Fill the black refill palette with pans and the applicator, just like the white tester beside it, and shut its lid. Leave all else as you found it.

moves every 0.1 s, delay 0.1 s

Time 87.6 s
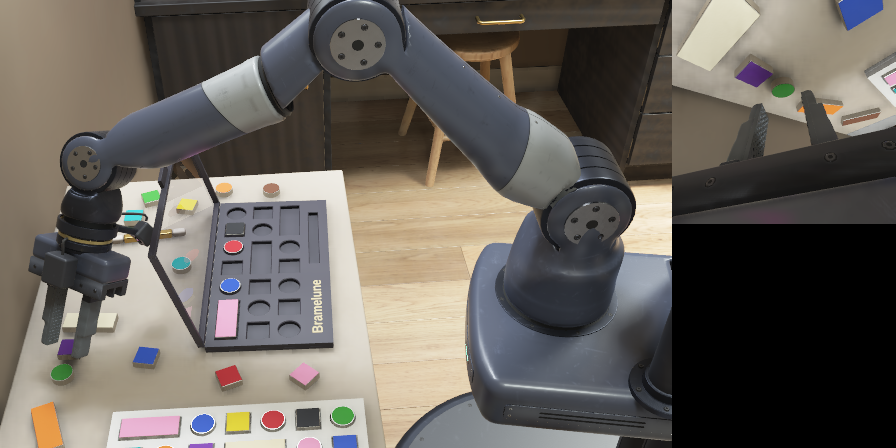C540 R416688413476585453589500454037e504597445

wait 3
R499505497500494500500
R498512494500489501500
R497515493500491500500
R497512493500494500500
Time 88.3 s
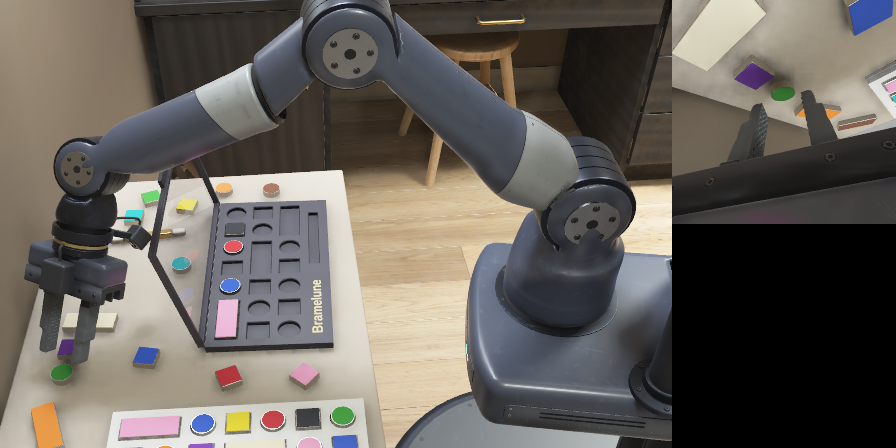C540 R415691411479585451592500462037e501601444

R499508495
R500504497
hold
hold
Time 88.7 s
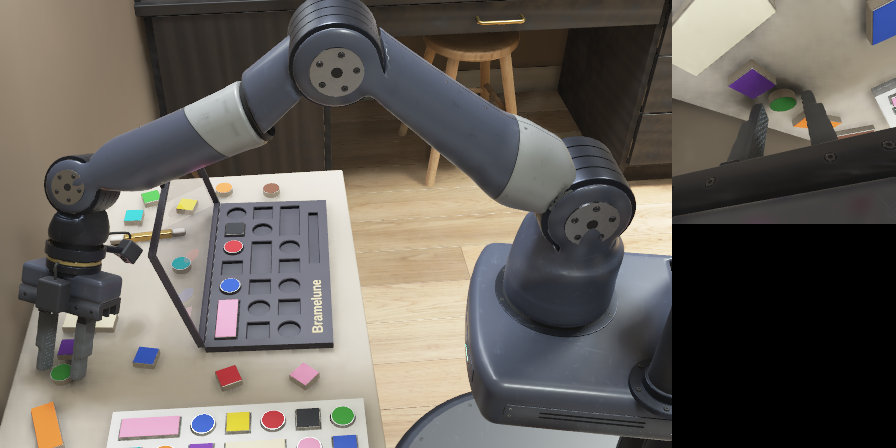C540 R414695409482585450594500467037e499605443

R501499501500500500486
hold
hold
hold
